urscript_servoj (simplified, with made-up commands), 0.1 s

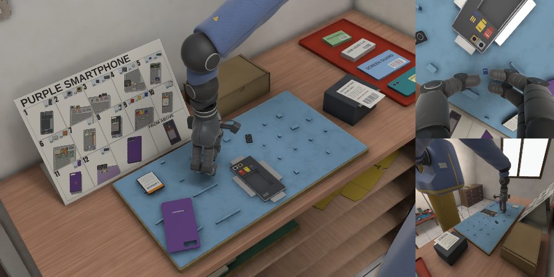R joints 100 12 -119 99 -62 5 56, 718 50 38, 0 0 -100, -50 87 -1, 13, tips 0 -19 158, 15 17 160, -15 17 160. Torso joints 710. Camera -46 645 1034, 58 -45 -68, -67 -74 -8
servoj([1.7443, 0.2061, -2.0740, 1.7303, -1.0902, 0.0881, 0.9834])
rq_move(232)
set_thumb([0.000, -0.019, 0.158])
set_index([0.015, 0.017, 0.160])
set_middle([-0.015, 0.017, 0.160])
set_torso([0.710])

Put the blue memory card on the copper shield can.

servoj([1.7415, 0.2058, -2.0748, 1.7293, -1.0892, 0.0853, 0.9843])
rq_move(231)
set_index([0.015, 0.018, 0.160])
